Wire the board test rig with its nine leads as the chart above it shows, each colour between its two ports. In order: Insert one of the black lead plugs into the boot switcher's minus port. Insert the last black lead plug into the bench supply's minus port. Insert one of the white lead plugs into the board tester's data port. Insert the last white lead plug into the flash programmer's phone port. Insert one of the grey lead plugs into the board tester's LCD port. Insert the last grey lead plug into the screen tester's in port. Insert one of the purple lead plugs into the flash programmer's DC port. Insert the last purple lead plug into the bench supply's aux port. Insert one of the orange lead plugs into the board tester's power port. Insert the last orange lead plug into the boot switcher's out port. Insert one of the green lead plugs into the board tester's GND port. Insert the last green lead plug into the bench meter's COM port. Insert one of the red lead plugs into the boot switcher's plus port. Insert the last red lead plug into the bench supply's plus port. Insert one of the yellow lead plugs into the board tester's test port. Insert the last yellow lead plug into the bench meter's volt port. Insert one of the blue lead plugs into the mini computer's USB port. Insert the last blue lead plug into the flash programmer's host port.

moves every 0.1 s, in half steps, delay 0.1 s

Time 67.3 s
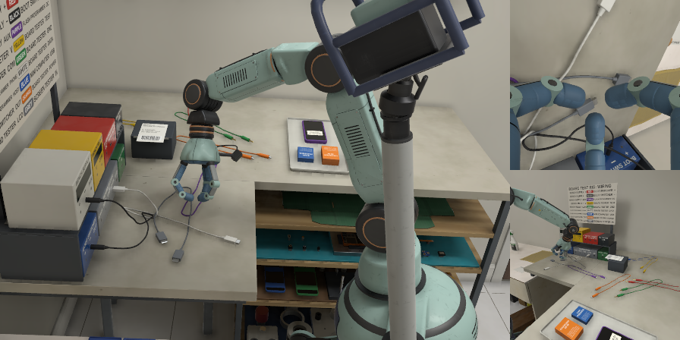C530 R480683526510587452478455414020t500482633i516509632m484509632e546593523

R530496467525438474500
R529504468522442473500
R524514472520450472500
R512526483513466478500
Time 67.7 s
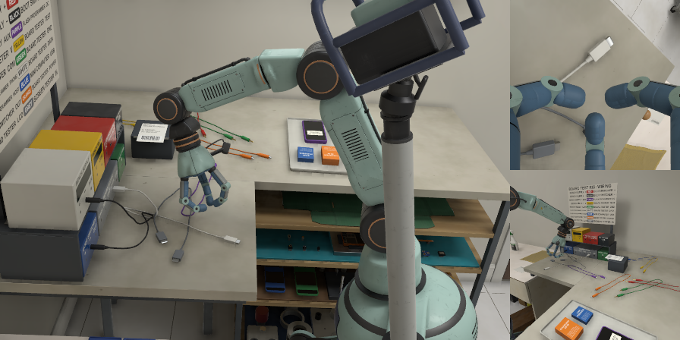C530 R488684520543588479511472405020t500482633i516509632m484509632e539596519

R503532492508478485500
R499520498
R500506500501498497500
hold
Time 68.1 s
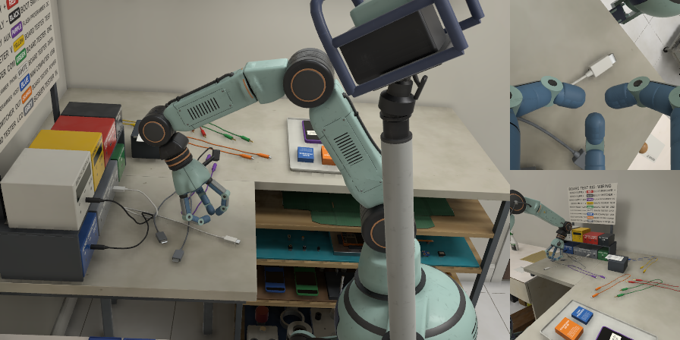C530 R488688519552585487518474405020t500482633i516509632m484509632e534599518

hold
R513520498500504500500
R524538495500510500500
R529544495500512500500
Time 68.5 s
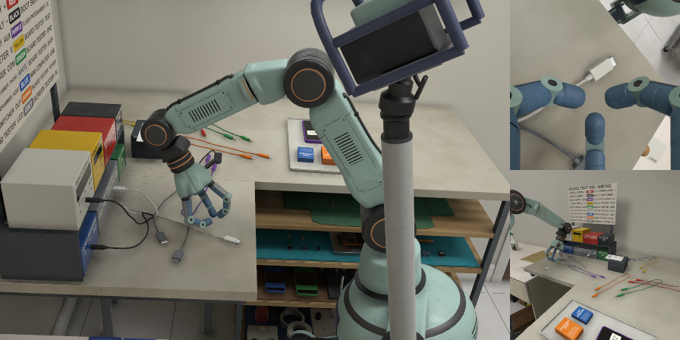C530 R491693519551585485515474405020t500482633i516509632m484509632e535598518

R525544496500510500500
R516538496
R508528498
R505524497
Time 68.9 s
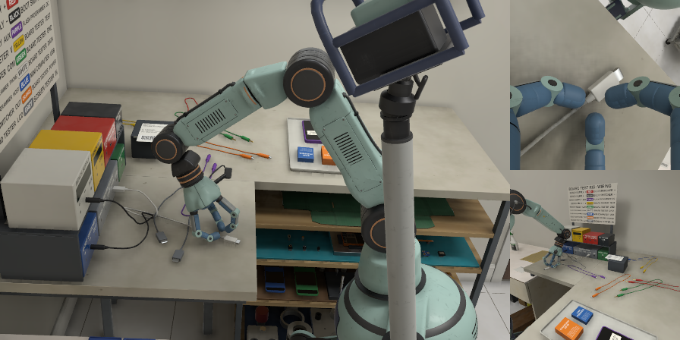C530 R495701518551584483511474404020t500482633i516509632m484509632e534599519

R504524498
hold
Rm499499501
hold
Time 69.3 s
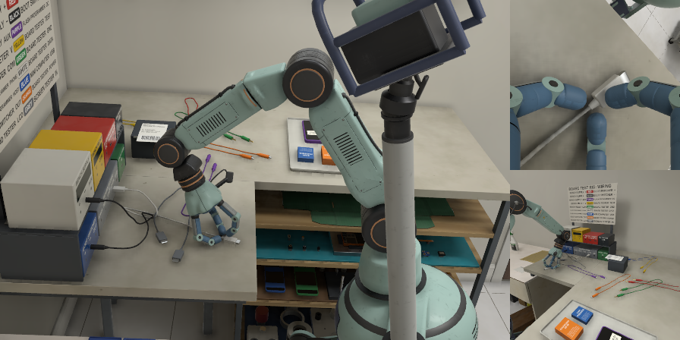C530 R495702518550585483510475404019t500483632i516509632m486510632e534599518

hold
Rt500504501i496497500m502497501
hold
Rt500504501m503496501
R504512498t500504501i496498500m503496500
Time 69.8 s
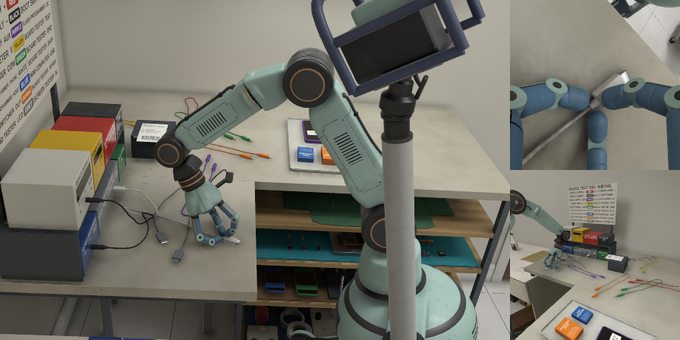C530 R495703518549585483511475404012t500487632i512507632m488509632e534599518

Ri496498500m503496500
Rt500504500i496498500m503496500
Rt500504500i500501500m503496500
R504512498499500498500t500504500i500501500
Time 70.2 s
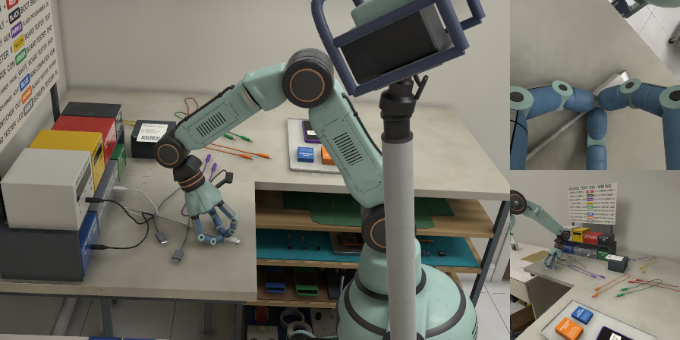C530 R495703518550585483511474404006t500491632i511505632m491507632e534599519

Rt500499500i499500500m499499500
Rt500502498i494497497m503496497
hold
hold
Rt500503498m504496497
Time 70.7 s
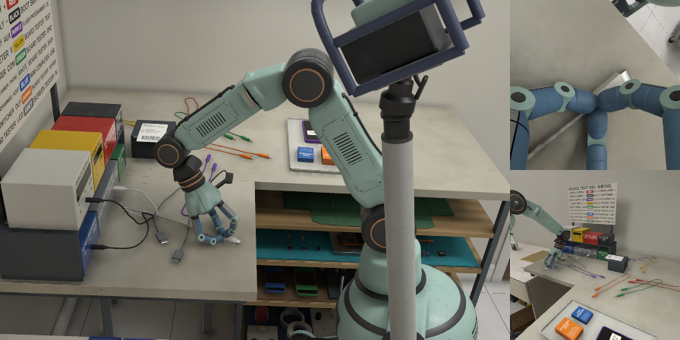C530 R495703518549585483511474404004t500492632i510505631m492507632e534599519

hold
Rt500504497m505495495
Rt500505497i495497499m506494495
Ri494497497m506494495
hold
R504506498t500506496i493496496m508493494
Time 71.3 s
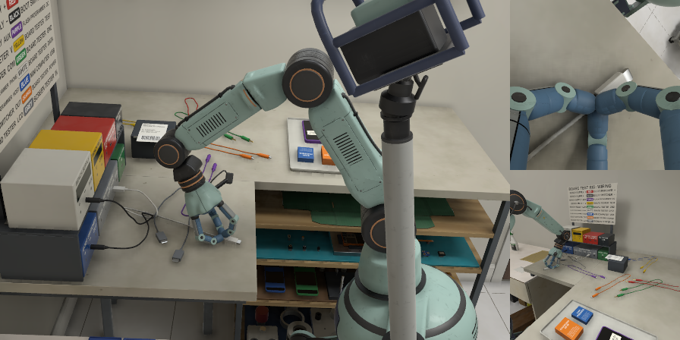C530 R495703518549585483511474404001t500493632i507504630m493507632e534599519

R504500498
R504492498t500507495i492496495m509492492
R503482501t500508494i491495494m510492491
R500472500t500506496i494497496m507493494
R500466500
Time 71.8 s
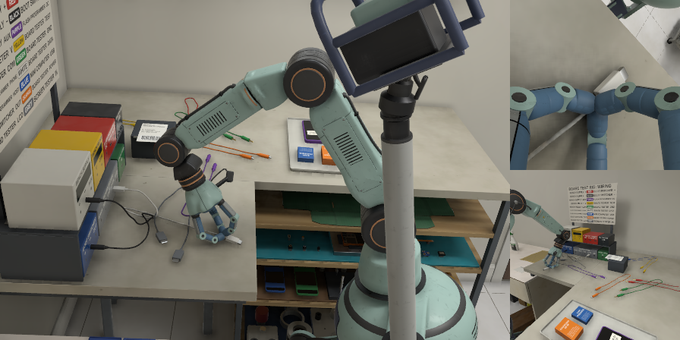C530 R495700518550585483511474404000t500492632i507504630m493506632e536598518

R500464500
R500464500
R500472500
hold
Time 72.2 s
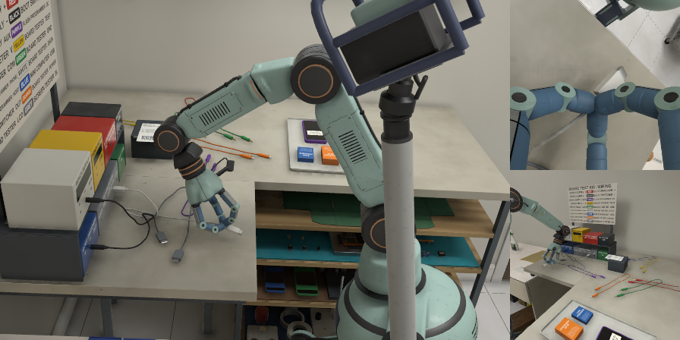C530 R495692518550585483511474404000t500492632i507504630m493506632e539596518

R500498500
hold
hold
R498480501504506503500
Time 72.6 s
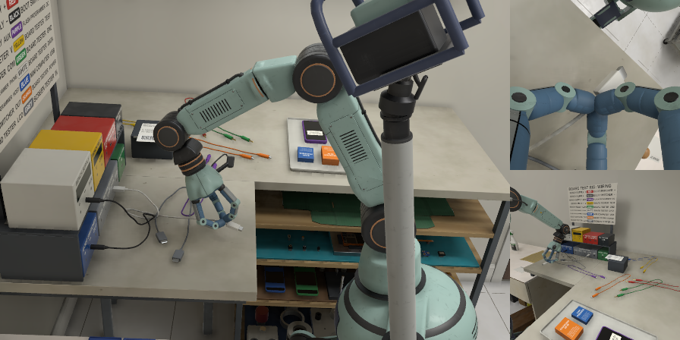C530 R495692518550585483511474404000t500492632i507504630m493506632e539596518

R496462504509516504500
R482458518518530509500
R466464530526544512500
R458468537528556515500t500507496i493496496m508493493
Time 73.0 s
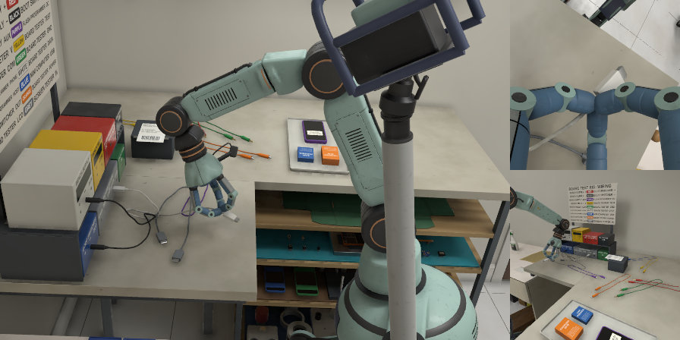C530 R491683521541590484490487401000t500492632i507504630m493506632e544593518

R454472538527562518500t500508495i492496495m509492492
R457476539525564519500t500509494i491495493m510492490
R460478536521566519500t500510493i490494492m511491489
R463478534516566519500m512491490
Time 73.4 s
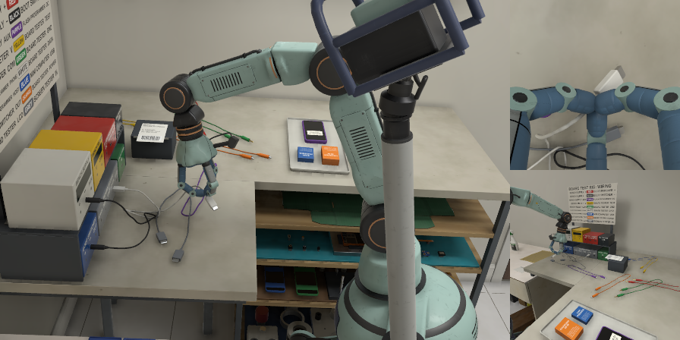C530 R481678530521597486445500416000t500493632i506504631m493506633e548591518

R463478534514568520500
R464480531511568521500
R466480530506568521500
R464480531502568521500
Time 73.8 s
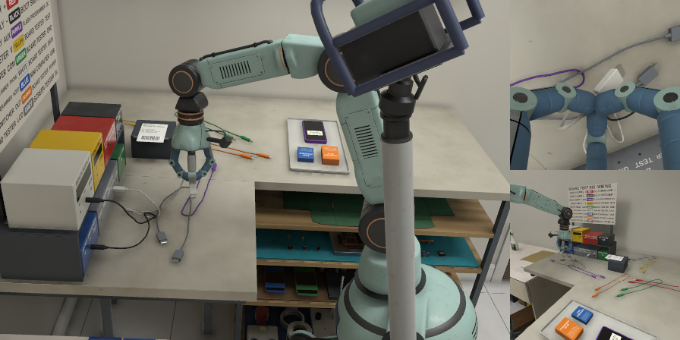C530 R472673537499599489411494455000t500493632i506504631m493506633e553589518

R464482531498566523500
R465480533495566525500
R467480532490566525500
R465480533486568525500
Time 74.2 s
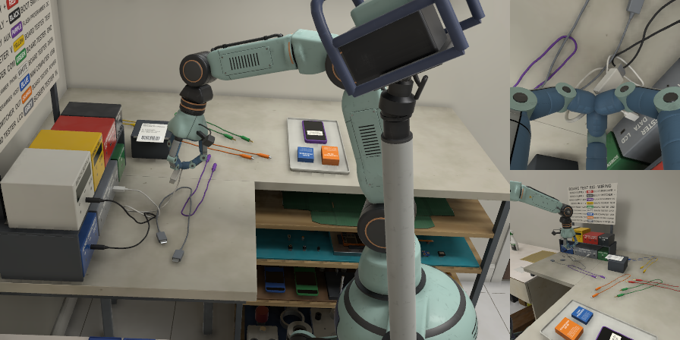C530 R464669544476597491403476505000t500493632i506504631m493506633e557587518

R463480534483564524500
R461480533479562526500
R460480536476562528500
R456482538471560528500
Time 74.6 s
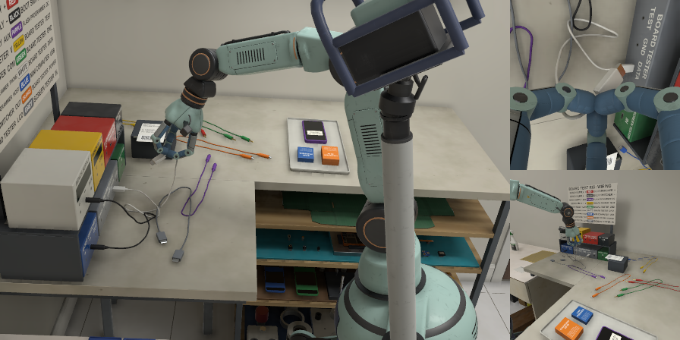C530 R455664552455589493423465553000t500493632i506504631m493506633e559587518

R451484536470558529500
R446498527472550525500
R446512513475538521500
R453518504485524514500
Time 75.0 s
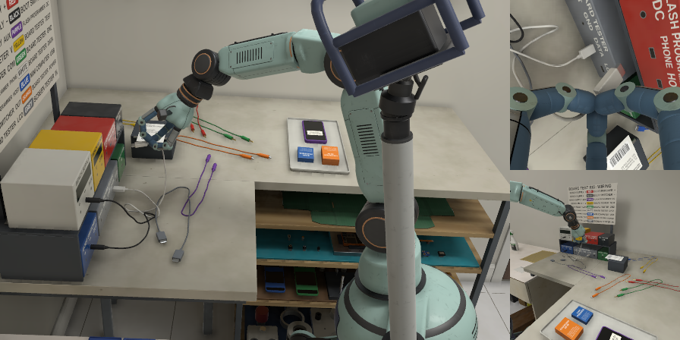C530 R442663558437578496456469584000t500493632i506504631m493506633e555589521

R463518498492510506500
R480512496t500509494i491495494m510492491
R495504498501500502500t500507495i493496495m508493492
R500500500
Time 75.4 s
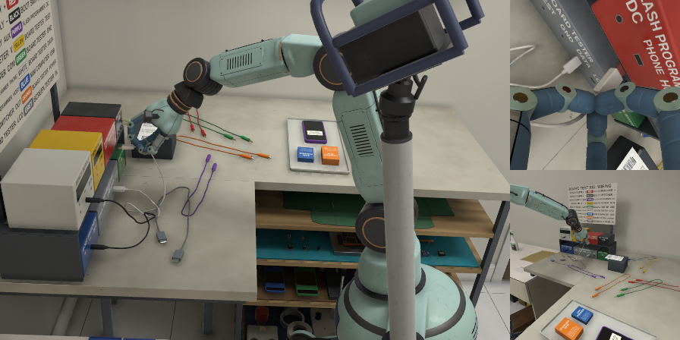C530 R437666558435576497461471587000t500493633i506504631m493506633e552590522

hold
R500500500501500502500
R496500500502502508500
R491498500503504514500
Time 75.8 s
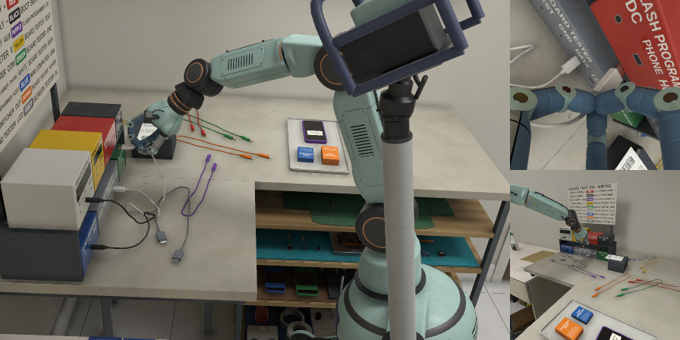C530 R437666558432574498463469587000t500493633i506504631m493506633e552590522

R489498501504506516500
R489500501505506515500
R494500501503504510500
hold
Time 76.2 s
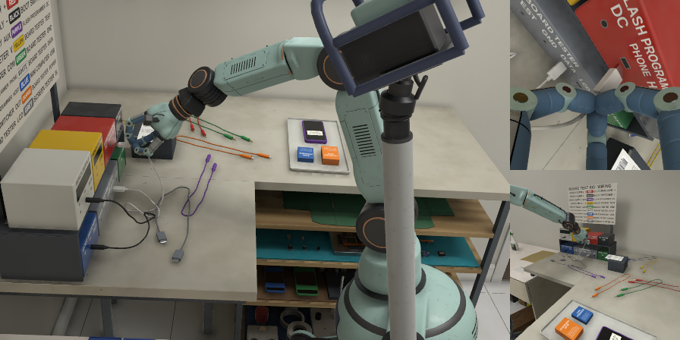C530 R435665558425567502469463588000t500493633i506504631m493506633e553589521

hold
hold
R495498498502502499500t500508495i492495495m509493492
R489498496i492495494
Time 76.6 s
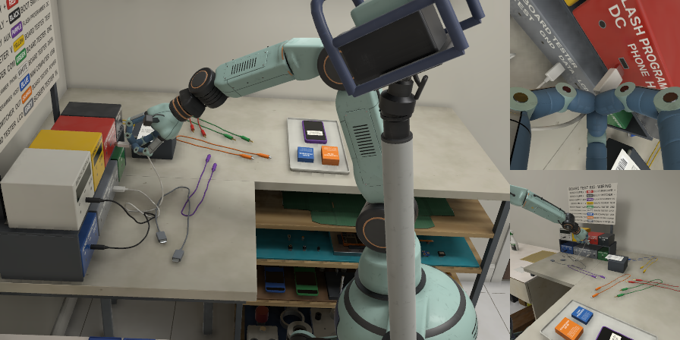C530 R434665558425567503470463588000t500493633i506504631m493506633e553589521

R490500498t500508494
R494502501m510492491
R495504503
R495504503
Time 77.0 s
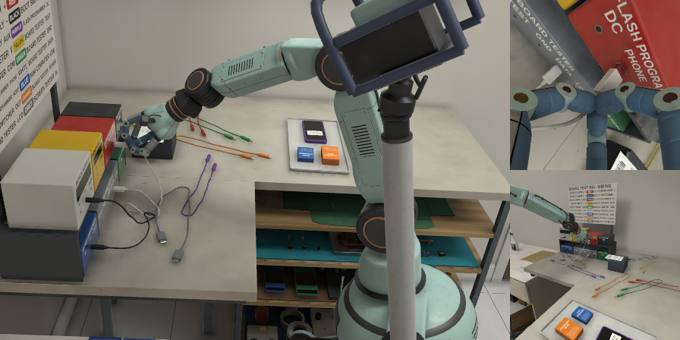C530 R433666558426567503470463588000t500493633i506504631m493506633e552590521

R495502503
R496500500
R495498498t500509494i490494493m511492490
R492498497t500511492i489493491m512491488
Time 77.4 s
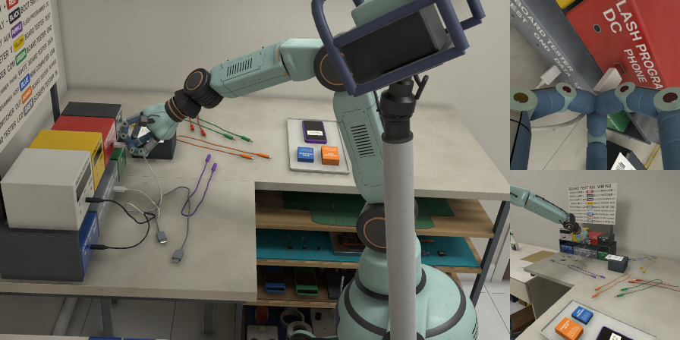C530 R432665558425567503470463588000t500493633i506504631m493506633e551590521

Ri488493490m514490487
hold
hold
R488500499t500516487i482489483m520487480
R482500500t500519483i478487477m523485474
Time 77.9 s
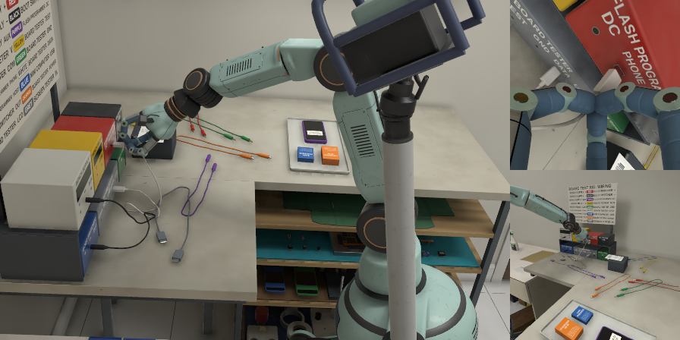C530 R432665558426567503470463588000t500493633i506504631m493506633e551590521

R478502500t500520483m524484473
R475502499
R479502499
hold
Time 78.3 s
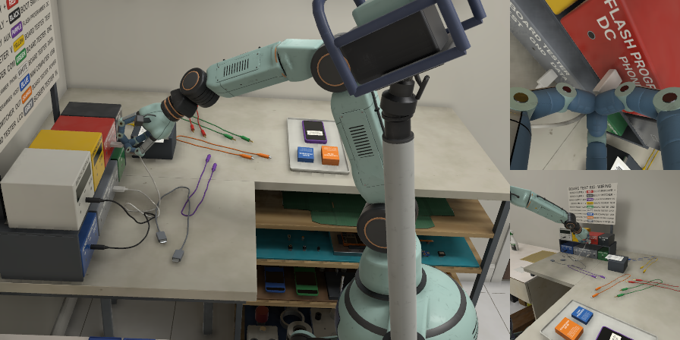C530 R430665558426567503470463588000t500493633i506504631m493506633e549591522

hold
R491502500t500517486i481489481m521486477
R498502501t500503493i494496492m508494489
R500502500t500487499i511506500m490504498
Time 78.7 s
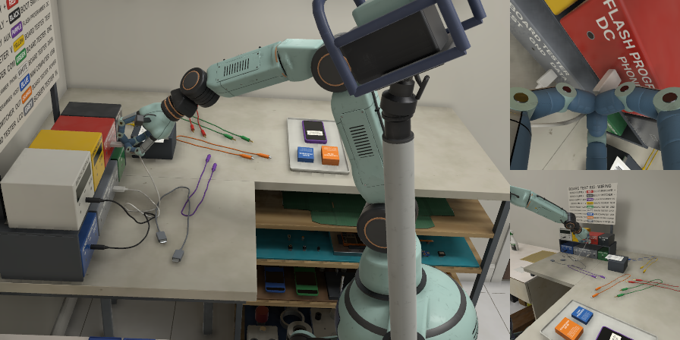C530 R430665558425567503471463588000t500493632i506504631m493506633e550591522

Rt500481502i517510502m484508500
R506500499t500478504i518511504m481509502
R511498499t500489502i510506503m489506502
R524488499502500499500t500497500i504502501m496502501
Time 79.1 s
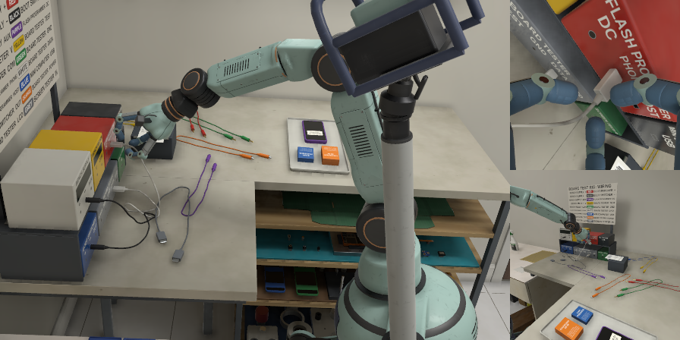C530 R431665558425567503470462588038t500472634i523513632m477513632e551590522

R538476499505496497500t500501499
R545472496521484494500
R544478489539470489500t500501499
R539492476549462487500
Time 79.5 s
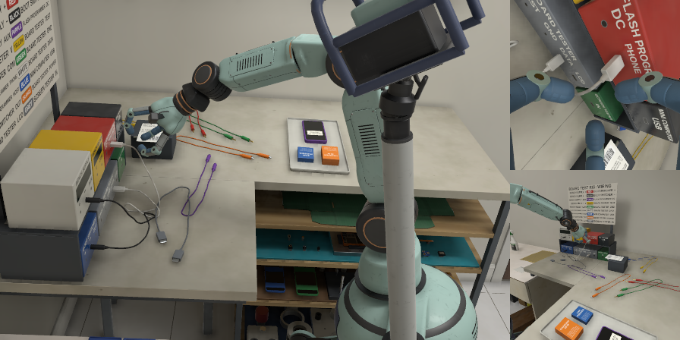C530 R440660557428569506458450576039t500473633i524513633m476514633e559587518

R532504466555460484500
R521512462554458482500
R517516462553456480500
R513518464553456480500
